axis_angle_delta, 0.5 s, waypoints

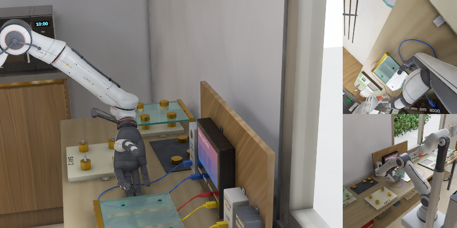R 657 -243 111, 13 -99 0, -16 -2 -99, 113, tips 17 -1 177, 30 108 178, 6 159 177, -18 160 169, -39 112 155. Base. Camera 554 -1736 829, 14 93 -34, 99 -16 -3

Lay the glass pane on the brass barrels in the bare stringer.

position: 0.3 -6.4 -0.1; rotation: 0.57 0.19 0.80 0.2; gripper: 11.3; thumb: 0.0 0.0 0.0; index: 0.0 0.0 0.0; middle: 0.0 0.1 0.0; ring: 0.0 0.0 0.0; little: 0.0 0.1 0.0
base: 0.0 0.0 0.0
